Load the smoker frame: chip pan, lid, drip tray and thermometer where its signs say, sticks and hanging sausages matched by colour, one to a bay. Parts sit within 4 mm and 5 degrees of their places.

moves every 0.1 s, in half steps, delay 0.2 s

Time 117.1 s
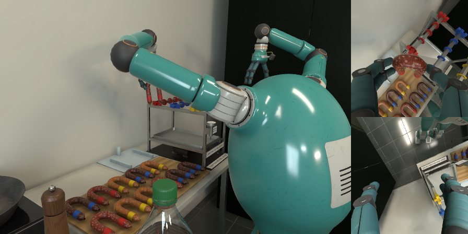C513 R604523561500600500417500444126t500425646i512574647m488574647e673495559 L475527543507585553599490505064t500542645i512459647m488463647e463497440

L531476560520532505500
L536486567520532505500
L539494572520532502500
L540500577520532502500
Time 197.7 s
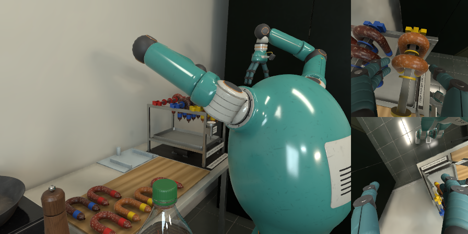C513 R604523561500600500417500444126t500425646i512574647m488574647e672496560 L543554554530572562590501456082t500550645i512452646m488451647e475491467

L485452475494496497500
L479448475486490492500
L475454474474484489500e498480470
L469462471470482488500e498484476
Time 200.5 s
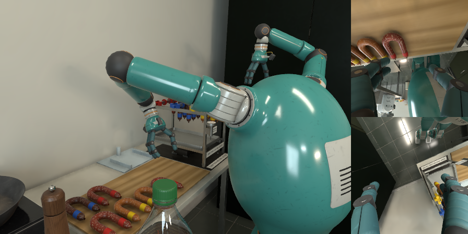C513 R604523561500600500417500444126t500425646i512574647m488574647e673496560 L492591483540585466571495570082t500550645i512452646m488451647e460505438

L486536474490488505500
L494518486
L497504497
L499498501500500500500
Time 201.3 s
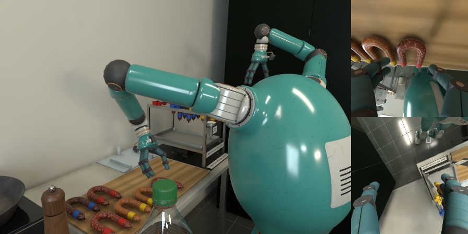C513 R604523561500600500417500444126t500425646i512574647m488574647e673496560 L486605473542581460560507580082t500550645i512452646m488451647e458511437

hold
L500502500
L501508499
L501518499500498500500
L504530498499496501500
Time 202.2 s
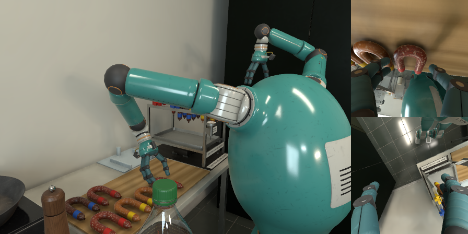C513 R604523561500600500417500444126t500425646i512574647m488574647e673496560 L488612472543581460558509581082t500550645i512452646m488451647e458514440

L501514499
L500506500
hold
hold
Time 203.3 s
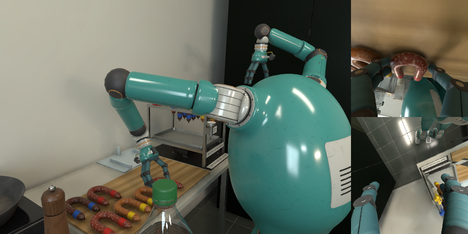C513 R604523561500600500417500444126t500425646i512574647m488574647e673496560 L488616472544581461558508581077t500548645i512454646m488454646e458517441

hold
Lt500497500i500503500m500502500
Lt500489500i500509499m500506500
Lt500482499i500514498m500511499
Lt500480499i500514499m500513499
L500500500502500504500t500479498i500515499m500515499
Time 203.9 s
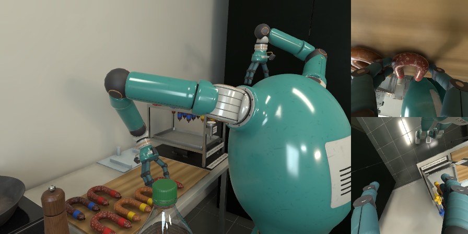C513 R604523561500600500417500444126t500425646i512574647m488574647e673496560 L488616472544581461558508581073t500548645i512457647m488458646e458517441

L497496500504500507500i500515498
L493488502509500514500i500516498m500515498
L492480506515500522500t500481497m500514498
L489474509519500529500
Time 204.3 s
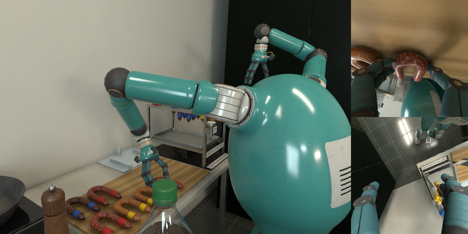C513 R604523561500600500417500444126t500425646i512574647m488574647e673496560 L488616472542583462558508581067t500544646i512459647m488460646e458517440

L483472512522500532500e504472455
L478472515522500532500e504482457
L475474518522500532500e506480464
L472474521522500532500e506482470
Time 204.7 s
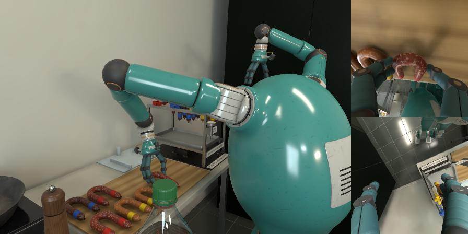C513 R604523561500600500417500444126t500425646i512574647m488574647e673496560 L485611474524594474556509582066t500543645i512459647m488461646e458510432

L469476521522500532500e506486476
L467464526516500524500
L463432539507500513500
L466414548502500504500
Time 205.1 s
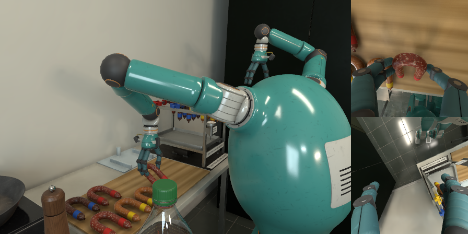C513 R604524561500600500417500444126t500425646i512574647m488574647e672496560 L478606479500599490554509584065t500543645i512459647m488462646e460506425

L477406553
L488404557
L493404560e512464534
L499406562501504499500
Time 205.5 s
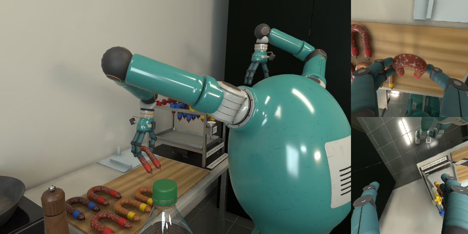C513 R604523561500600500417500444126t500425646i512574647m488574647e673496560 L471589488494600494554508584065t500543645i512459647m488462646e461501425

L503410564504510501500
L506420561510518504500
L509424558516528504500
L510426556519532504500
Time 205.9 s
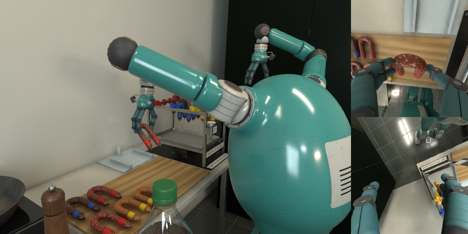C513 R604523561500600500417500444126t500425646i512574647m488574647e673496560 L470569502494600495557507582065t500543645i512459647m488462646e464495432

L510430556520532502500e510482510
L512432558520534502500e512480514
L512432558519534504500e510482512
L513432556519534504500
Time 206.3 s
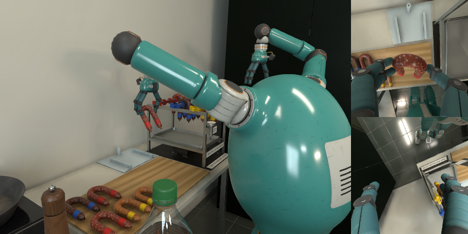C513 R604523561500600500417500444126t500425646i512574647m488574647e672496560 L472553515492599510573499568065t500543645i512459647m488462646e466490435

L514438558519534504500
L514442560519534504500
L514440560521532504500
L517446560520532502500
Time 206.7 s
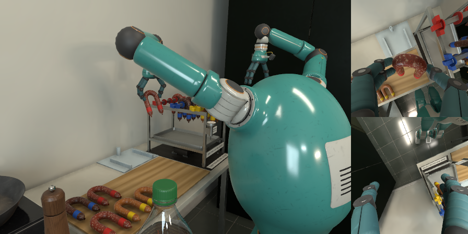C513 R604523561500600500417500444126t500425646i512574647m488574647e673496560 L475538528494596526589493546065t500543645i512459647m488462646e468487439

L520450560519534504500
L523458563520534505500
L523464566520534505500e511496535
L525474567519534504500
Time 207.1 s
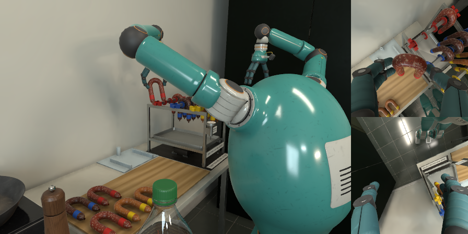C513 R604523561500600500417500444126t500425646i512574647m488574647e673496560 L479526541500592540597490521065t500543645i512459647m488462646e470486445

L527484567520532502500
L529494568520532502500
L529500571520534505500
L530506573520534505500
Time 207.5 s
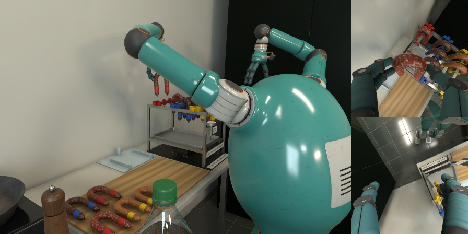C513 R604523561500600500417500444126t500425646i512574647m488574647e673496560 L484520556510585552600492495065t500543645i512459647m488462646e471487454

L532512574519534504500
L532518571519532504500
L529522568519532504500
L526520557517526502500
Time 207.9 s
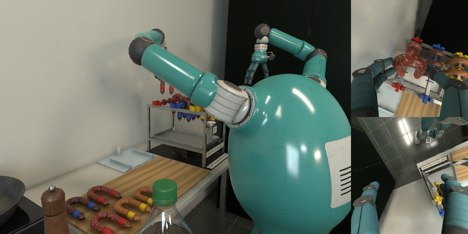C513 R604523561500600500417500444126t500425646i512574647m488574647e673496560 L491521573522577560595497469065t500543645i512459647m488462646e473493465

L520516540511518502500
L511508521507510501500
L503502508
hold
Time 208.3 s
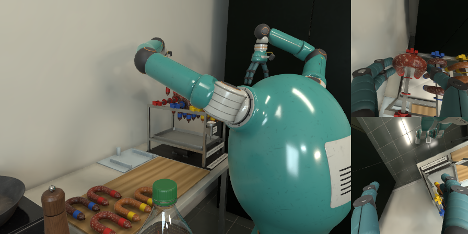C513 R604523561500600500417500444126t500425646i512574647m488574647e673496560 L497525585532571563587504451065t500543645i512459647m488462646e476501475

L500500500500500500500
hold
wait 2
L499504499503498497500
L499514499507496493500
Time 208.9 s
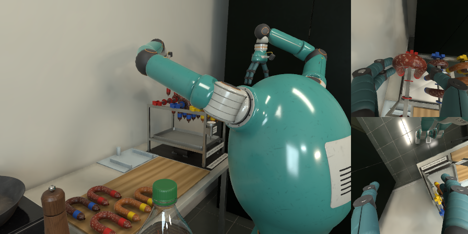C513 R604523561500600500417500444126t500425646i512574647m488574647e673496560 L497526586533570564586505450065t500543645i512459647m488462646e476502477

L497536500507494490500e480516481
L499556501507494490500
L499574501
L500580500
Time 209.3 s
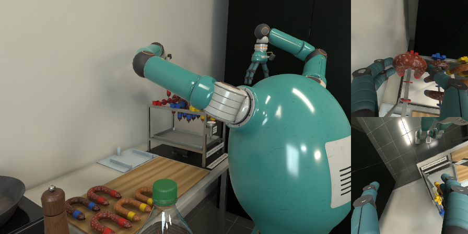C513 R604523561500600500417500444126t500425646i512574647m488574647e673496560 L497529586534566567588502452065t500543645i512459647m488462646e473504474

L500578500
L500568500
L500552500
L500536500
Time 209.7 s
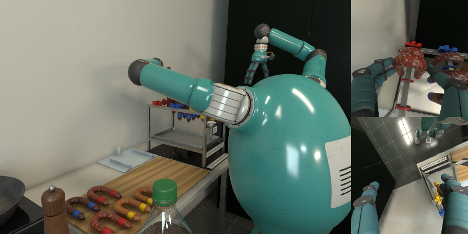C513 R604523561500600500417500444126t500425646i512574647m488574647e673496560 L497546587535564569589501454065t500543645i512459647m488462646e470512472

L500520500
L500512500
hold
hold
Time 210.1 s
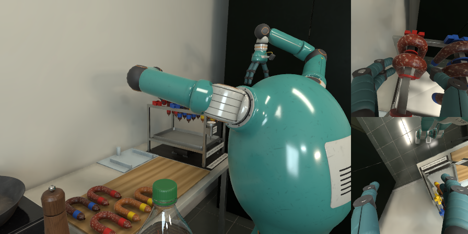C513 R604523561500600500417500444126t500425646i512574647m488574647e673496560 L497555587535564568589501454065t500543645i512459647m488462646e469516472

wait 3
L500502500t500491499i500508499m500506499
Lt500501500i500501500m500501500
Lt500502500i500499500m500498500
Lt500502500i500497500m500497500
Lt500503500i500497500m500496500
Lt500506500i500494500m500491500
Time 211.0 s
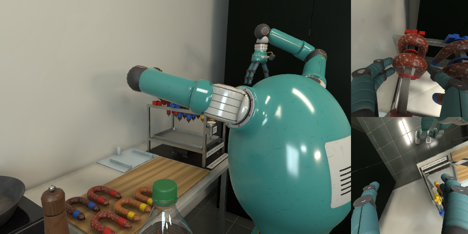C513 R604523561500600500417500444126t500425646i512574647m488574647e673496560 L497555587535564569589501454068t500545645i512458647m488461646e469516472

L500500500t500506500i500494500m500491500
Lt500502500i500496500m500494500
Li500499500
hold
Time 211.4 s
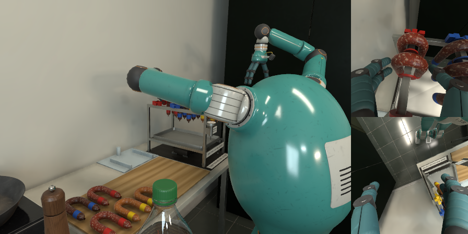C513 R604523561500600500417500444126t500425646i512574647m488574647e673496560 L497555587535564568589501454080t500550645i512452647m488453646e469516472

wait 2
L497492494
L494480489
L489464479499498499500
L482452469494494497500
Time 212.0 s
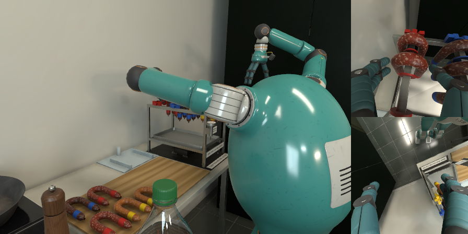C513 R604523561500600500417500444126t500425646i512574647m488574647e673496560 L497554586535564569589501454082t500550645i512451647m488451646e468516472

L469448460486488498500e498452470
L456452453476482496500
L447464445472480495500
L442482437470478494500
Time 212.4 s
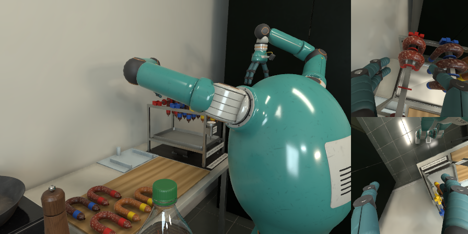C513 R604523561500600500417500444126t500425646i512574647m488574647e673496560 L491544578532568566591497460082t500550645i512451647m488451646e467509466

L441496431470478494500
L444508428470478494500
L448520427470478494500
L451528421470478494500e492486462
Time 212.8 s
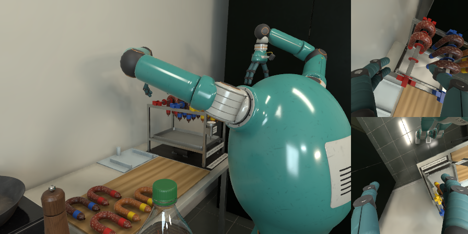C513 R604523561500600500417500444126t500425646i512574647m488574647e673496560 L479541564525580554596485477082t500550645i512451647m488451646e466502459

L454536418470478494500e490492461
L457540418470478494500e489502462
L458546416469478495500e490504463
L459550415469478495500e492504462
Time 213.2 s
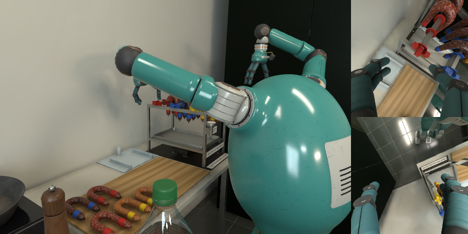C513 R604523561500600500417500444126t500425646i512574647m488574647e672496560 L468548546522590539597477498082t500550645i512451647m488451646e464500451

L461552416470478494500e492506468
L461550416470478494500
L464552416470478494500
L464554416472478495500
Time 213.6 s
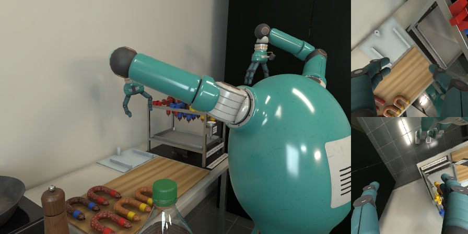C513 R604523561500600500417500444126t500425646i512574647m488574647e673496560 L459559527521595521595475520082t500550645i512451647m488451646e462501443

L462552418472480495500
L462554418470480494500
L464554416470478494500
L464554416470478497500
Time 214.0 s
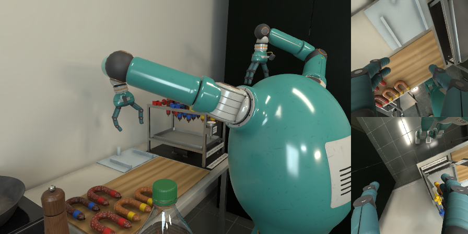C513 R604523561500600500417500444126t500425646i512574647m488574647e673496560 L452571509523597504589478540082t500550645i512451647m488451646e460505436

L464552416472480495500
L462554415472480495500e496514493
L464556416472478495500
L465554418472478495500
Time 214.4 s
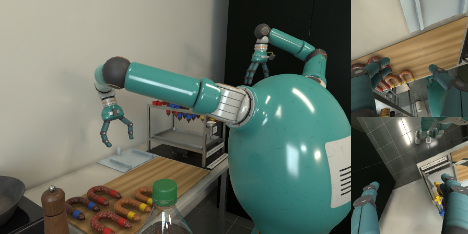C513 R604523561500600500417500444126t500425646i512574647m488574647e673496560 L444583490528595487580485558082t500550645i512451647m488451646e459509433

L464554416470478494500
L464554416470480494500
L464554419472482495500
L468548426474482498500
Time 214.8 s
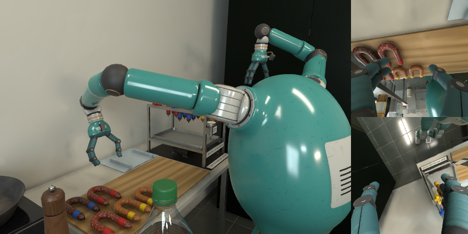C513 R604523561500600500417500444126t500425646i512574647m488574647e673496560 L436595471536589471569495572082t500550645i512451647m488451646e457514432

L477536445480486498500
L485522464487492499500
L492512485494496500500
hold
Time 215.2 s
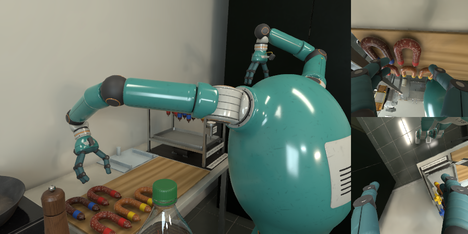C513 R604523561500600500417500444126t500425646i512574647m488574647e673496560 L430604456543582461560507580082t500550645i512451647m488451646e456522435

L500500500
hold
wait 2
L501508499
L504520496
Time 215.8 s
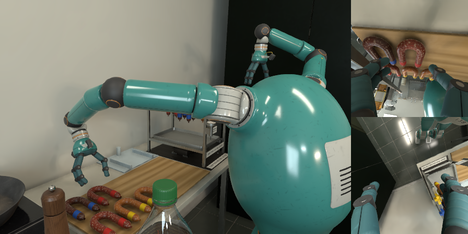C513 R604523561500600500417500444126t500425646i512574647m488574647e673496560 L429605455543581461559508581082t500550645i512451647m488451646e456524436

L508534494
L508542494499500499500
L507542496
L503536497e500516511
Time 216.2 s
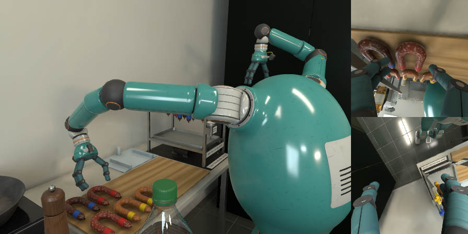C513 R604523561500600500417500444126t500425646i512574647m488574647e673496560 L431610454543581461559508581082t500550645i512451647m488451646e456525435

L500524497e500510508
L500514500e500506506
L500508500
hold
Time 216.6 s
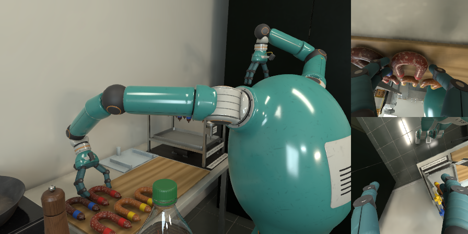C513 R604523561500600500417500444126t500425646i512574647m488574647e672496560 L431617453543581460559508581082t500550645i512451647m488451646e456529438

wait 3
Lt500495501i500505500m500506501
hold
Lt500495500
Li500505500m500505500
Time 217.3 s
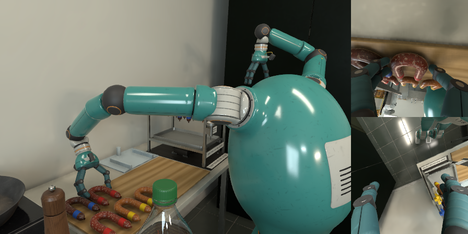C513 R604523561500600500417500444126t500425646i512574647m488574647e672496560 L431617454544581461559507581080t500549645i512452647m488452646e456530438

Lt500501500i500505500m500500499
Li500500499m500499500
Lt500493500i500503500m500504500
Lt500485499i500508499m500510499
Lt500480498i500514499m500514499
hold
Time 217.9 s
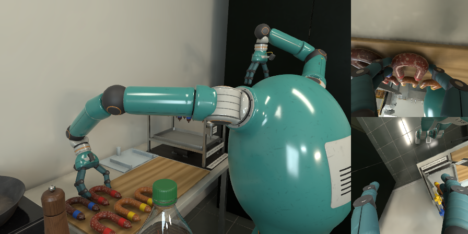C513 R604523561500600500417500444126t500425646i512574647m488574647e672496560 L431617454544581461559507581075t500548646i512456646m488456647e456530438

L500498497500500503500t500480497i500516498m500515498
L500496497504500507500m500515498
L500488497509500514500i500516498m500515498
L503480497515500522500
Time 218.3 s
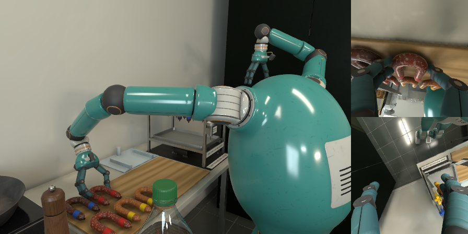C513 R604523561500600500417500444126t500425646i512574647m488574647e672496560 L432617454543581461559508581068t500544645i512458646m488460646e456529437

L504476496519500529500
L504474496521500531500
L506474497524500530500
L506476497524500530500
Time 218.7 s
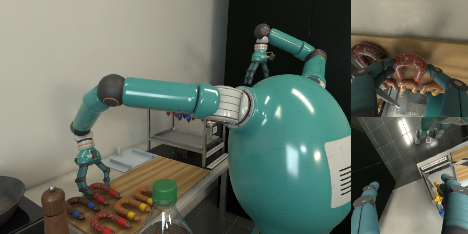C513 R604523561500600500417500444126t500425646i512574647m488574647e672496560 L432614453529591469557509581066t500543645i512460646m488461646e457520425

L506476497521500531500
L504478498521500531500
L507460504518500525500
L512430514510500512500
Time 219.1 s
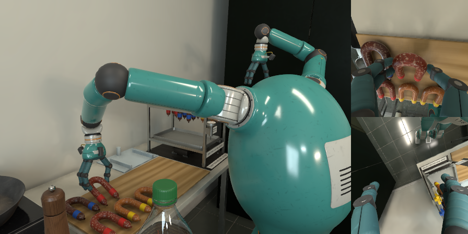C513 R604523561500600500417500444126t500425646i512574647m488574647e672496560 L432608453507599485555509583066t500543645i512460646m488461646e462512407

L515408528504500504500
L522404540503504500500t500480497i500519497
L527406553506512500500t500482497i500521497m500508499
L530414561513522501500t500482497i500523496m500506499
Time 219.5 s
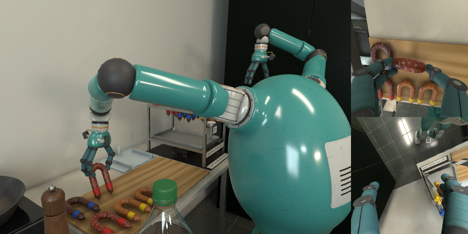C513 R604523560500600500417500444126t500425646i512574647m488574647e672496560 L434594456494600494554508584058t500540645i512459646m488470645e467510397

L533422567517528502500
L535426571519530504500
L536430575519530504500
L538432577518532501500
